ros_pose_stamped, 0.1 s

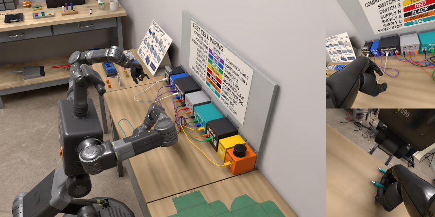R 333 30 -5, 1 -11 -99, -100 -6 0, 0, tips 18 35 105, 19 57 107, 6 43 73, -10 40 65, -21 39 59. L 417 316 242, 13 -23 -97, -87 -50 0, 11, tips 15 -28 125, 15 -66 126, 6 -43 74, -10 -40 66, -21 -39 59. Base. Camera 7 -1188 1183, 28 75 -59, 94 -35 0
right_pose: {position: {x: 0.3330, y: 0.0303, z: -0.0054}, orientation: {x: 0.726, y: -0.686, z: 0.040, w: 0.036}}
right_gripper: {position: 0.0000}
right_thumb: {thumb_x: 0.0176, thumb_y: 0.0353, thumb_z: 0.1050}
right_index: {index_x: 0.0186, index_y: 0.0569, index_z: 0.1067}
right_middle: {middle_x: 0.0063, middle_y: 0.0434, middle_z: 0.0732}
right_ring: {ring_x: -0.0097, ring_y: 0.0404, ring_z: 0.0652}
right_little: {little_x: -0.0213, little_y: 0.0392, little_z: 0.0589}
left_pose: {position: {x: 0.4167, y: 0.3161, z: 0.2418}, orientation: {x: 0.858, y: -0.497, z: 0.113, w: 0.066}}
left_gripper: {position: 0.0115}
left_thumb: {thumb_x: 0.0148, thumb_y: -0.0282, thumb_z: 0.1247}
left_index: {index_x: 0.0152, index_y: -0.0660, index_z: 0.1256}
left_middle: {middle_x: 0.0065, middle_y: -0.0434, middle_z: 0.0740}
left_ring: {ring_x: -0.0097, ring_y: -0.0402, ring_z: 0.0661}
left_little: {little_x: -0.0212, little_y: -0.0390, little_z: 0.0595}
base: {forward: 0.0000, left: 0.0000, turn_left: 0.000}

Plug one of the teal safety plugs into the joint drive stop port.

right_pose: {position: {x: 0.3329, y: 0.0305, z: -0.0053}, orientation: {x: 0.726, y: -0.686, z: 0.040, w: 0.036}}
right_thumb: {thumb_x: 0.0206, thumb_y: 0.0552, thumb_z: 0.0931}
right_index: {index_x: 0.0226, index_y: 0.0391, index_z: 0.0948}
right_middle: {middle_x: 0.0063, middle_y: 0.0434, middle_z: 0.0702}
right_ring: {ring_x: -0.0097, ring_y: 0.0401, ring_z: 0.0624}
right_little: {little_x: -0.0202, little_y: 0.0387, little_z: 0.0565}
left_pose: {position: {x: 0.4167, y: 0.3161, z: 0.2419}, orientation: {x: 0.858, y: -0.497, z: 0.114, w: 0.066}}
left_gripper: {position: 0.0118}
left_thumb: {thumb_x: 0.0149, thumb_y: -0.0280, thumb_z: 0.1240}
left_index: {index_x: 0.0150, index_y: -0.0660, index_z: 0.1249}
left_middle: {middle_x: 0.0064, middle_y: -0.0435, middle_z: 0.0739}
left_ring: {ring_x: -0.0098, ring_y: -0.0404, ring_z: 0.0662}
left_little: {little_x: -0.0214, little_y: -0.0393, little_z: 0.0592}
base: {forward: -0.0001, left: 0.0000, turn_left: 0.000}
